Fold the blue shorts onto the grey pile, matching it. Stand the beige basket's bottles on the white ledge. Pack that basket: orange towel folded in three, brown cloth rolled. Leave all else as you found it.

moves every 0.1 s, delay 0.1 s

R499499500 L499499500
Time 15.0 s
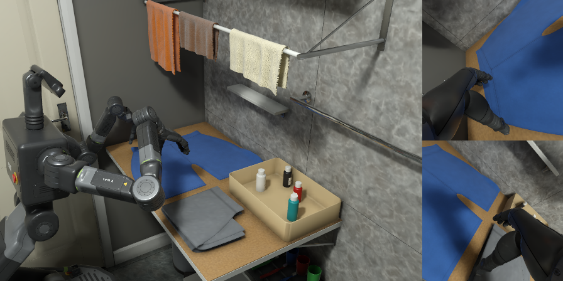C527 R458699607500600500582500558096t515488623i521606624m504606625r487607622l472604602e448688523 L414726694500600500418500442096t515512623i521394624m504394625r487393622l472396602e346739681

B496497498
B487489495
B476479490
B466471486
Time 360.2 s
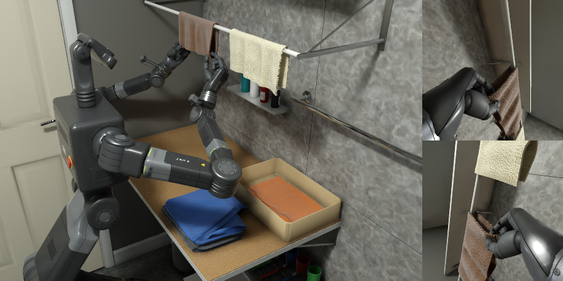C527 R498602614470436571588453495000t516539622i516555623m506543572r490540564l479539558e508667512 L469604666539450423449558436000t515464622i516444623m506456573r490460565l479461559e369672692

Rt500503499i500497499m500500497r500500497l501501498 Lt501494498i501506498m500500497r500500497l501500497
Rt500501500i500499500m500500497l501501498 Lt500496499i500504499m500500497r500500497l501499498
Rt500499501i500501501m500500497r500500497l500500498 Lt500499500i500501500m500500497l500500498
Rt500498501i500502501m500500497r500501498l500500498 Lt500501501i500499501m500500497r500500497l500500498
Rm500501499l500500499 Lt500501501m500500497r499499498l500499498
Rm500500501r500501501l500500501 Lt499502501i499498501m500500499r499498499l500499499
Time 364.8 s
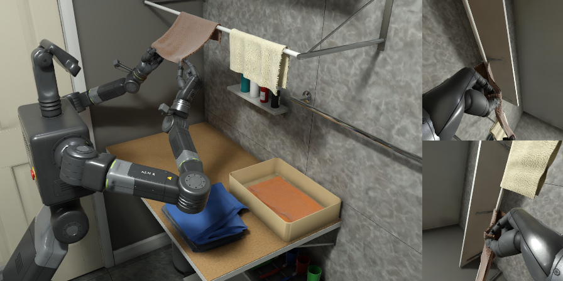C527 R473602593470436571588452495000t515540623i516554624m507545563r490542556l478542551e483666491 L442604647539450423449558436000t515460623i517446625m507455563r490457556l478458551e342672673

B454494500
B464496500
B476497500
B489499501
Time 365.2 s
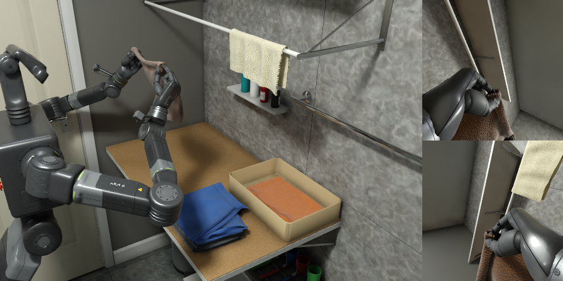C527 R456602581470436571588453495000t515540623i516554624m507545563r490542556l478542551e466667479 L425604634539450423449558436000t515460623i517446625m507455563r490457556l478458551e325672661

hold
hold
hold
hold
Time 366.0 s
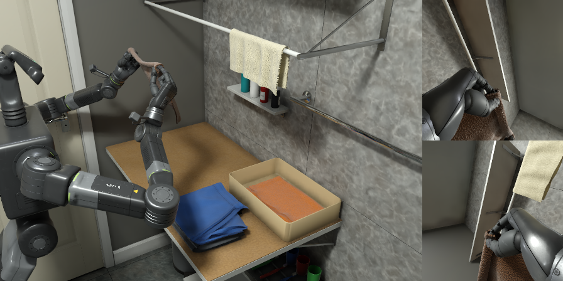C527 R454602580470436571588453495000t515540623i516554624m507545563r490542556l478542551e464667477 L423604633539450423449558436000t515460623i517446625m507455563r490457556l478458551e323672659

hold
hold
hold
hold
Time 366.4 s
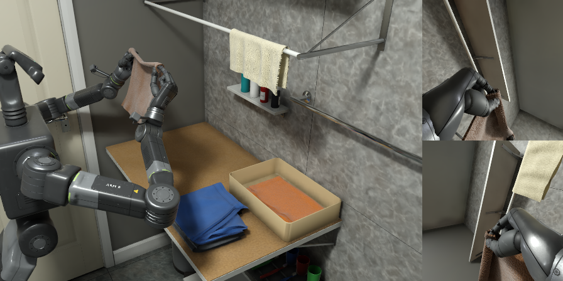C527 R455603580470436571588453495000t515540623i516554624m507545563r490542556l478542551e464667477 L424605634540450423449558436000t515460623i517446625m507455563r490457556l478458551e323672659

hold
hold
hold
hold
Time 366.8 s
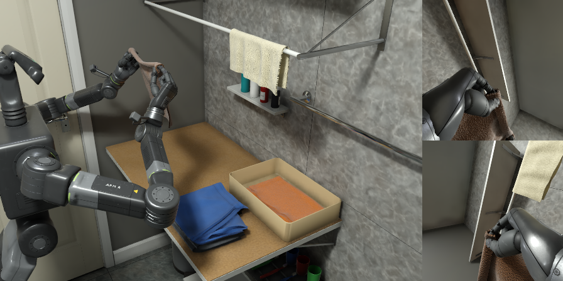C527 R455603580470436571588453495000t515540623i516554624m507545563r490542556l478542551e464667478 L424605634540450423449558436000t515460623i517446625m507455563r490457556l478458551e323672659

hold
hold
hold
hold
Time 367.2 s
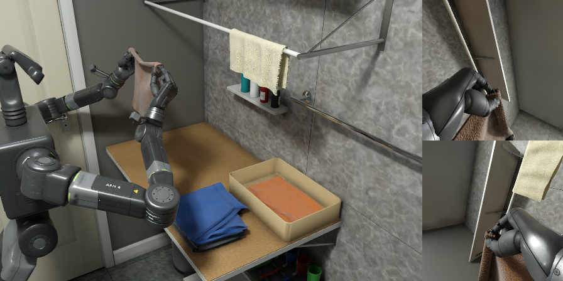C527 R455603580470436571588453495000t515540623i516554624m507545563r490542556l478542551e464667478 L424605634540450423449558436000t515460623i517446625m507455563r490457556l478458551e323672659

hold
hold
hold
hold
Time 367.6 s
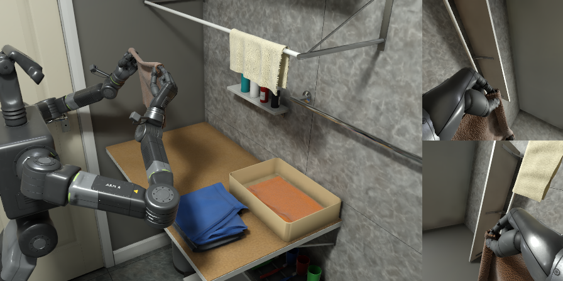C527 R455603580470436571588453495000t515540623i516554624m507545563r490542556l478542551e464667478 L424605634540450423449558436000t515460623i517446625m507455563r490457556l478458551e323672659

hold
hold
hold
hold
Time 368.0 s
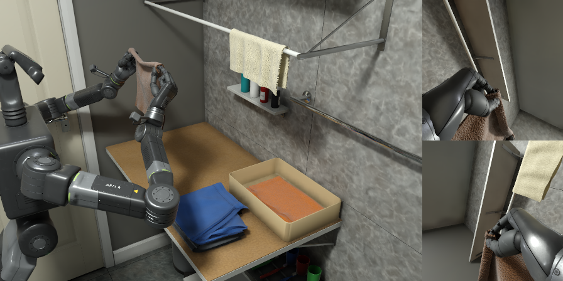C527 R455603580470436571588453495000t515540623i516554624m507545563r490542556l478542551e464667478 L424605634540450423449558436000t515460623i517446625m507455563r490457556l478458551e323672659

hold
hold
hold
hold
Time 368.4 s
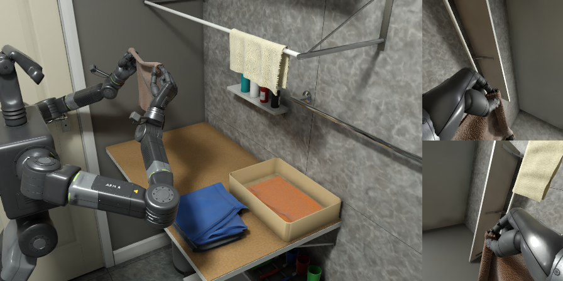C527 R455603580470436571588453495000t515540623i516554624m507545563r490542556l478542551e464667477 L424605634540450423449558436000t515460623i517446625m507455563r490457556l478458551e323672659

hold
hold
hold
hold
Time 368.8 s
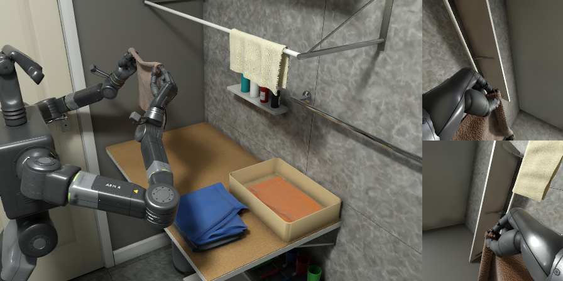C527 R455603580470436571588453495000t515540623i516554624m507545563r490542556l478542551e464667477 L424605634540450423449558436000t515460623i517446625m507455563r490457556l478458551e323672659

hold
hold
hold
hold
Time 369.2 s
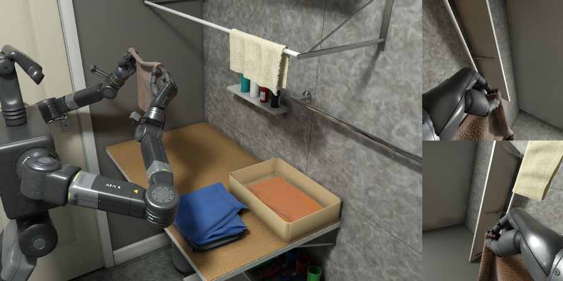C527 R455603580470436571588453495000t515540623i516554624m507545563r490542556l478542551e464667477 L424605634540450423449558436000t515460623i517446625m507455563r490457556l478458551e323672659

hold
hold
hold
hold
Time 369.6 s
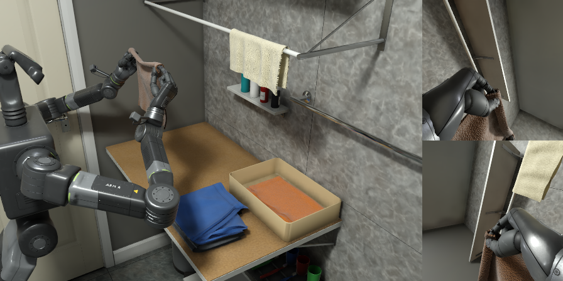C527 R455603580470436571588453495000t515540623i516554624m507545563r490542556l478542551e464667477 L424605634540450423449558436000t515460623i517446625m507455563r490457556l478458551e323672659

hold
hold
hold
hold
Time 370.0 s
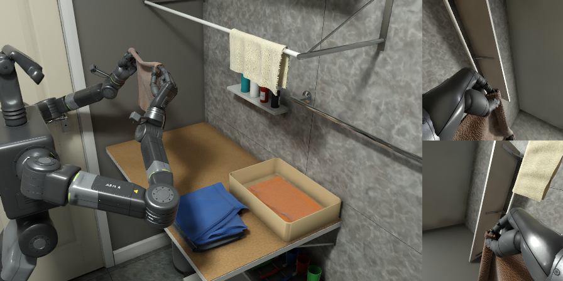C527 R455603580470436571588453495000t515540623i516554624m507545563r490542556l478542551e464667477 L424605634540450423449558436000t515460623i517446625m507455563r490457556l478458551e323672659

hold
hold
hold
hold
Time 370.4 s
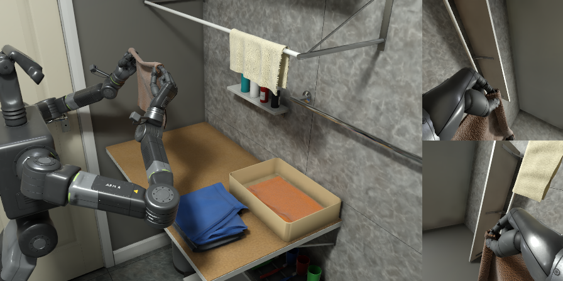C527 R455603580470436571588453495000t515540623i516554624m507545563r490542556l478542551e464667477 L424605634540450423449558436000t515460623i517446625m507455563r490457556l478458551e323672659

hold
hold
hold
hold
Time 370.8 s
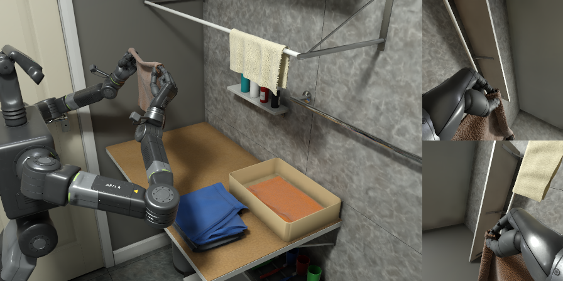C527 R455603580470436571588453495000t515540623i516554624m507545563r490542556l478542551e464667477 L424605634540450423449558436000t515460623i517446625m507455563r490457556l478458551e323672659

hold
hold
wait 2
R503502496495501495500 L502501497506498500500
R507505493491503490500 L505504496512496500500
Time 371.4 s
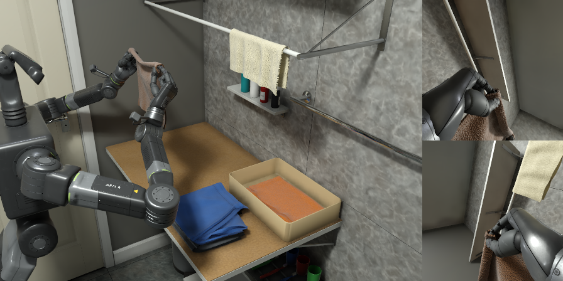C527 R455603580470436571588453495000t515540623i516554624m507545563r490542556l478542551e464667477 L424605634540450423449558436000t515460623i517446625m507455563r490457556l478458551e323672659

R509506491489503487500 L507505494515495500500
R509506492488502486500 L507505494514494500500
R508506493488502486500 L507505495514494500500
R508506493489501486500 L507505495515494500500
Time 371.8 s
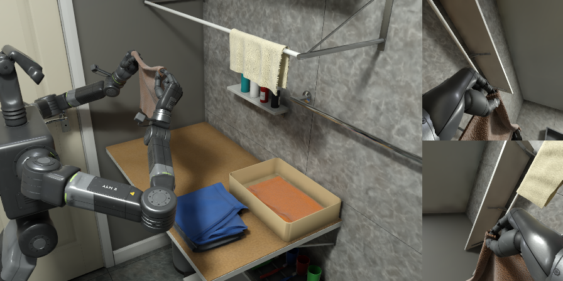C527 R458606578463453580579438500000t516539623i517554624m507545563r490542556l478542551e463662467 L427608632545464418453568444000t516460623i517446625m507455563r490457556l478458551e323668660

R508506493490501486500 L506505495515494500500
R508506494490501485500e497483484 L506505496515495500500
R507507495491501485500 L505506496514495499500
R507506495492502485500t503531484 L505506496514495498500
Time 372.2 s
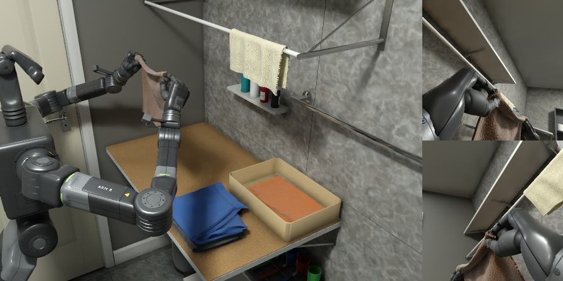C527 R461610577457474587564424509000t516539624i517553624m507545563r490542556l478542551e462657459 L430611630552482416457579456000t516461623i517446625m507455563r490457556l478458551e324664661

R506507495494502485500 L505506496514495498500
R505507496495502485500 L504506496513496497500
R504508497497502485500 L503506497512497495500
R503507498499502485500t503532484 L503507498511497494500
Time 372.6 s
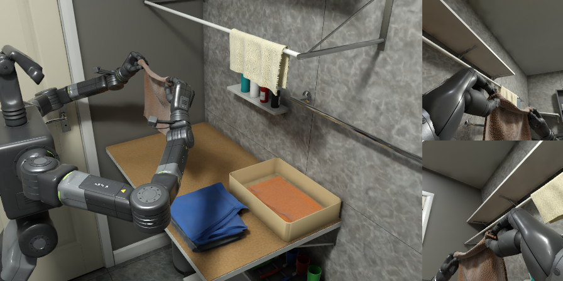C527 R464614575456494590545412516000t517539624i517553624m507545563r490542556l478542551e461650455 L433615629557498418463588472000t516461624i517447625m507455563r490457556l478458551e325662662

R502508499500502485500 L503507499511497494500
R502508499501502485500 L502508499511497493500
R502508499501502485500 L502507499511498492500
R502508499502503485500 L502508499512498492500
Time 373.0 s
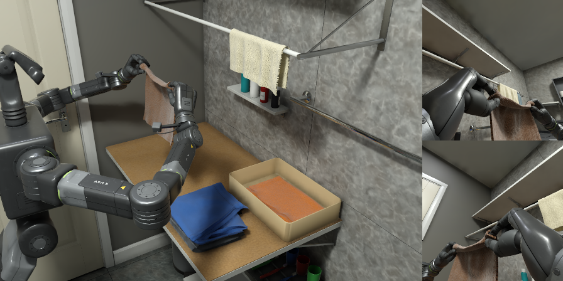C527 R466618575458501591528405515000t517539624i517553624m507545563r490542556l478542551e461649456 L434618629561504421471594483000t517461624i517447625m507455563r490457556l478458551e327662662

R502508499502503484500 L502507499512498492500
R502508499502502484500 L502507499512498491500
R502508499502502484500 L502507499512498490500
R502508499502502484500 L502508499512498491500
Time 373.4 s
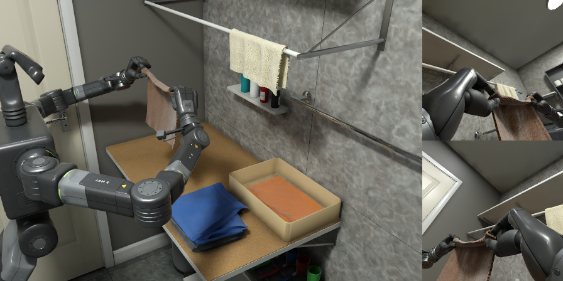C527 R467622575463508592507401511000t518539624i517553624m507545563r490542556l478542551e462649457 L436622629564510424483599499000t517461624i517447625m507455563r490457556l478458551e330663661

R502509499503501484500 L502509500512498491500
R501508499503501483500 L502508500513498490500t502470485i506530483
R501509500503501483500e502496506 L502508500513499489500
R502508500503502483500e502495506 L502508499512499489500
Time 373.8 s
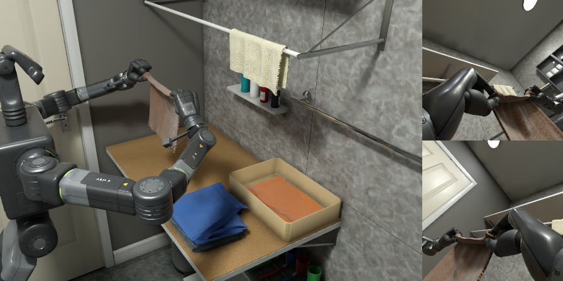C527 R468626576467512594484402507000t518539624i517553624m507545563r490542556l478542551e462649459 L437626630568514428496599516000t517458623i517446625m507455563r490457556l478458551e333665661

R502509499504501483500 L501508499513499489500i506532482
R501509499504501483500 L500508499513499489500
R501509499504501483500 L501508499513499488500t502471485
R501508499504501483500 L502508498513499488500
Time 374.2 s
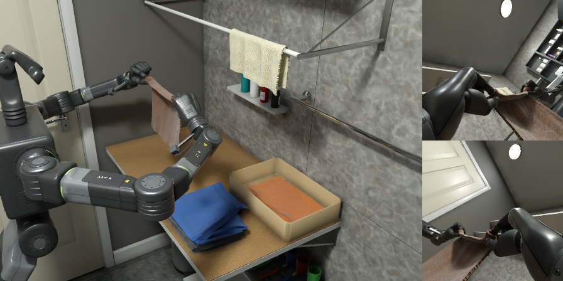C527 R469631576472515595460408503000t519539624i517553624m507545563r490542556l478542551e463648462 L438630630571516432511593534000t517458623i517446626m507455563r490457556l478458551e337665660

R501508499504501483500 L502508498513499488500
R501508500504500483500 L501508499513499488500
R501508500505500483500 L500509499513499488500i506533482
R501508499505500483500 L500508500513499488500
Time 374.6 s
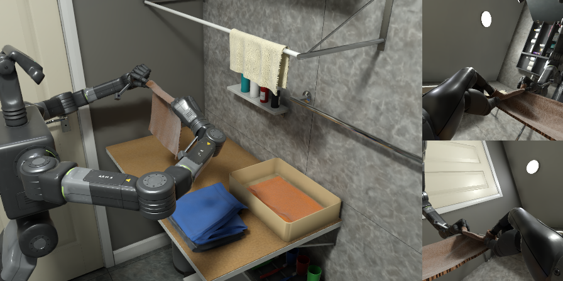C527 R471635576478515596437423497000t519539624i517553624m507545563r490542556l478542551e464648465 L440635630576516437528580553000t517458623i517446625m507455563r490457556l478458551e341666660

R501509499505501483500 L501508500514500487500t502470484
R500508499505500483500 L501508499514500487500t502469484i507532481
R500509499505500483500 L501508499513500487500
R500508500505500483500e500496503 L500508499513500487500
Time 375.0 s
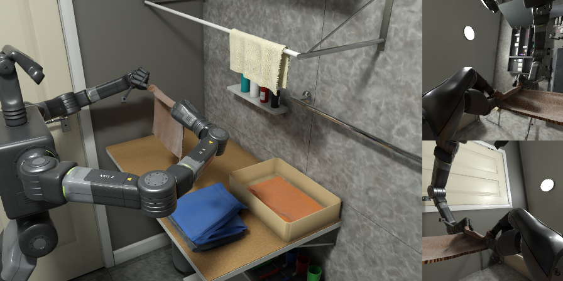C527 R471638576481512597422438493000t520539624i517553624m507545563r490542556l478542551e464648466 L440638630578514440539564566000t518459624i517448625m507455563r490457556l478458551e344666659

R500508500505500483500 L500508499513500487500
R500507499505500483500 L500508499513500487500
R500508499506500483500 L500508499513500486500
R500508499506500483500 L499507499513500486500
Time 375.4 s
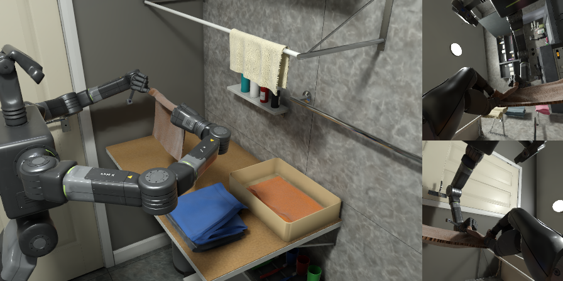C527 R472642576484509598409460489000t520540624i517553624m507545563r490542556l478542551e465647467 L441642630581510442549543576000t518459624i517448625m507455563r490457556l478458551e346666659

R500508499506500483500 L499508499513499486500
R500508499506500483500 L499508499513500486500
R499508500506500483500 L499508499514500486500
R499507500506500484500 L500507500513500487500
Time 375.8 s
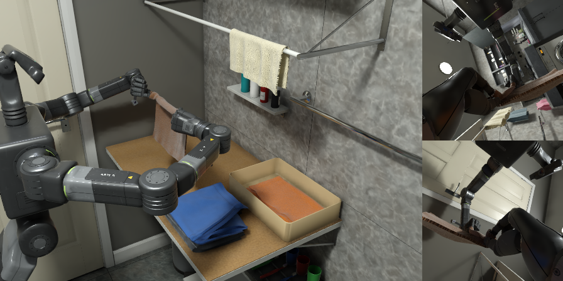C527 R472646576486503599402487486000t521540624i517553624m507545563r490542556l478542551e465648468 L441646630583503444556514582000t519459624i517448625m507455563r490457556l478458551e346667658

R499503499504500490500 L500504500508500491500
L499501499
hold
R499499499
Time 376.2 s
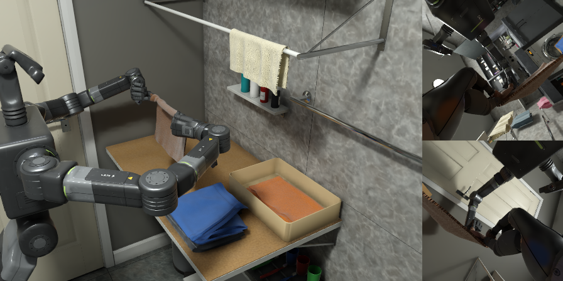C527 R472648577486500599401500486000t521540624i517553624m507545563r490542556l478542551e465648467 L441648631583500444556500583000t519459624i517448625m507455563r490457556l478458551e346667658

hold
hold
hold
R499499500 L499499500
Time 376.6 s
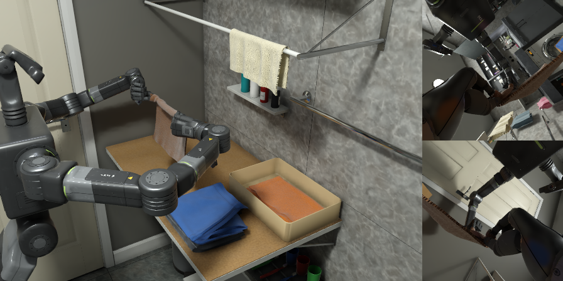C527 R472648577486500599401500486000t521540624i517553624m507545563r490542556l478542551e465648467 L441648631583500444556500583000t519459624i517448625m507455563r490457556l478458551e346667658

hold
hold
hold
hold
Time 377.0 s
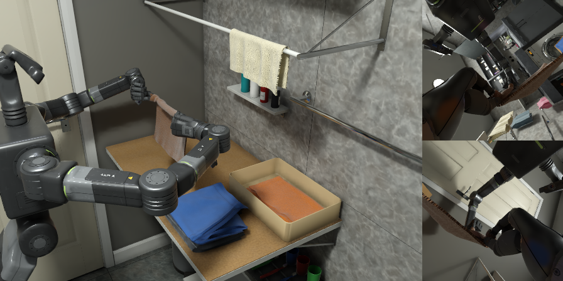C527 R472648577486500599401500486000t521540624i517553624m507545563r490542556l478542551e465648468 L441648631583500444556500583000t519459624i517448625m507455563r490457556l478458551e346667658

hold
hold
hold
R499503499503500493500 L498503500505499495500
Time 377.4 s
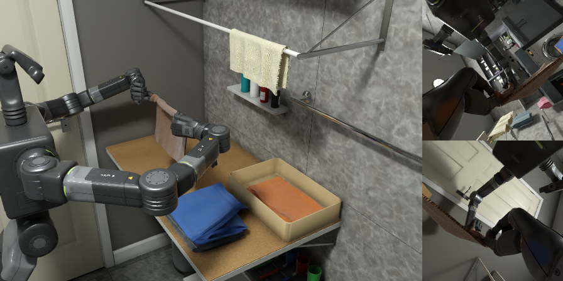C527 R472648577486500599401500486000t521540624i517553624m507545563r490542556l478542551e465648468 L441648631583500444556500583000t519459624i517448625m507455563r490457556l478458551e346667658

R498507499505500487500 L497507500509498490500
R497509500506499485500 L496509500511498488500
R496509500506499485500e500498499 L496509500512498488500
R496509501506499484500 L497509501512498488500e491498503
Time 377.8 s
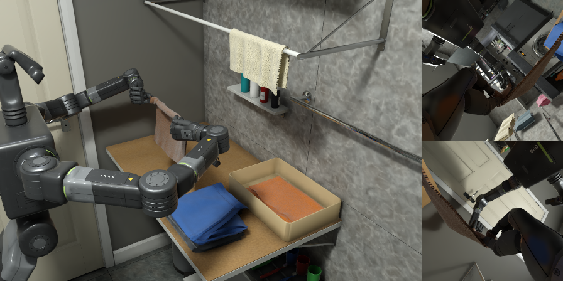C527 R472651577485496599403517486000t522541624i517553624m507545563r490542556l478542551e464649467 L440651631584496445553483583000t519459624i517448625m507455563r490457556l478458551e344668659

R497509501506500484500 L496509501512498488500e490498503
R497509501506499484500 L496509501513499488500
R497510501505499484500 L496510502513498488500
R496510502505499484500 L496510502513498488500
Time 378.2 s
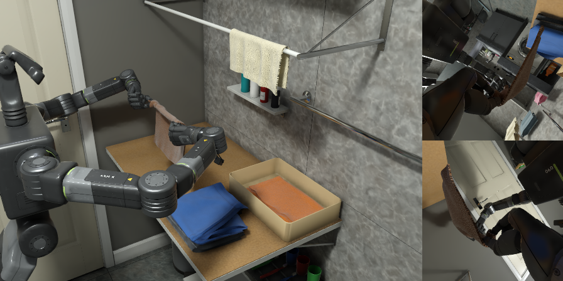C527 R470655578482491598409540487000t522541623i517553624m507545563r490542556l478542551e464649466 L439655632584491446546460579000t519459624i517448625m507455563r490457556l478458551e340668660

R495510503506499483500 L495510503513499488500
R496510503506499483500 L495510503513499489500
R496511503506499483500 L495510503513498489500
R496511504506499483500 L494511504514498488500
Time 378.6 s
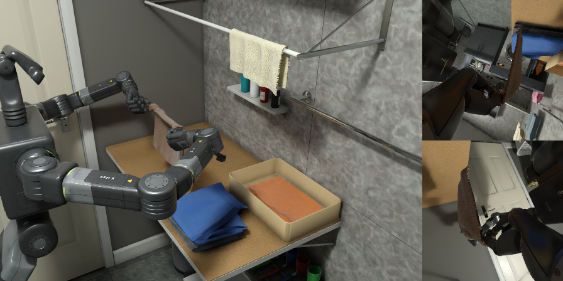C527 R469659579478487597422562491000t522541623i517553624m507545563r490542556l478542551e464650466 L438659633583487446536439570000t520459624i517448625m507455563r490457556l478458551e335669660

R495511504506498483500 L494511504514499488500
R495511504506498483500 L494511505514499489500
R495511504506498483500 L495511505515499489500
R495511505506498483500 L495511505515498489500
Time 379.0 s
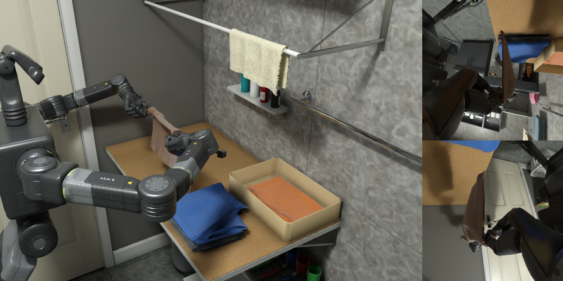C527 R467665582471484594442581496000t523542623i517553624m507545563r490542556l478542551e464652465 L435665636581484444521419554000t520459624i517448625m507455563r490457556l478458551e327670660

R494512505506498483500 L494511505515499489500
R494512505507498482500e500501500 L493512505515499489500
R494512505507498482500 L493512506515499489500
R495512505506497482500 L493512506516499489500
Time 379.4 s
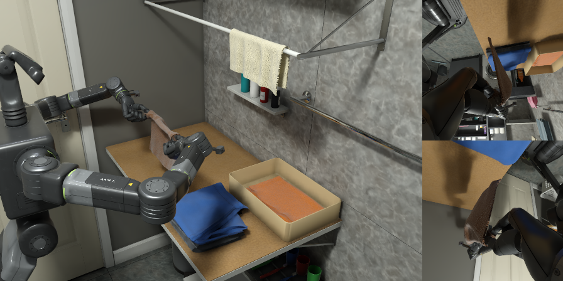C527 R465670584465483592461592502000t523542623i517553624m507545563r490542556l478542551e464653465 L433670638580483442508408538000t520459624i517448625m507455563r490457556l478458551e323670660

R494513506506497482500 L494512506516499489500
R494513506507497482500 L494512506516499489500
R494512506507497482500 L493512507516500489500
R494511506507497483500 L493512506516500490500
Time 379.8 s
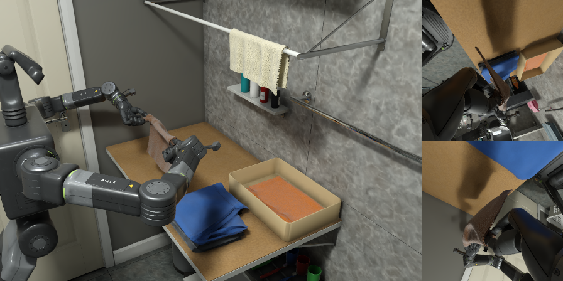C527 R462676587457484589486598510000t524543623i517553624m507545563r490542556l478542551e464655466 L431675641578484439493402516000t520459624i517448625m507455563r490457556l478458551e316670659

R493512506506497483500 L493513506516500490500
R494513506506497483500 L493513507516500490500
R494513507506496482500 L493512508516500490500
R493513508506496482500 L492512508516500491500
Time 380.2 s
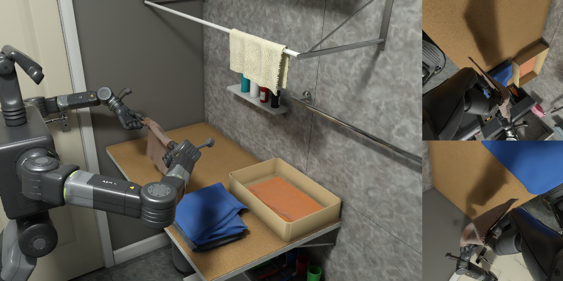C527 R459682590448489584513597521000t524543623i517553624m507545563r490542556l478542551e464659467 L428682645575488436477403491000t521459624i517448625m507455563r490457556l478458551e308669657

R493512509506496483500 L492512508516501492500
R493512509506496483500 L491512509516501492500
R492513509505495483500e501502508 L492513510516501492500
R492513510505495483500e502500510 L491513511516501493500
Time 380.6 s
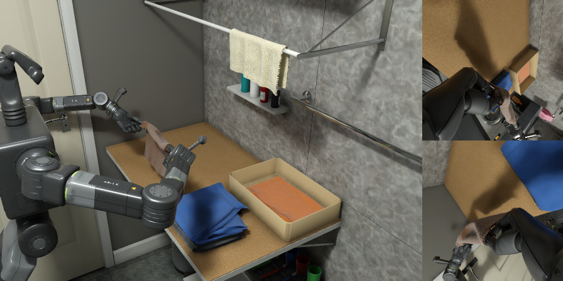C527 R456687594441494581532590529000t524543623i517553624m507545563r490542556l478542551e464661470 L425687648574494433467410472000t521459624i517448625m507455563r490457556l478458551e304668657

R492512511505495483500e501504510 L491512511516501493500
R492512511505495484500e501505511 L491512511516501493500
R491511511505494484500 L491512511516501493500
R492512511505494484500 L491512511516502494500
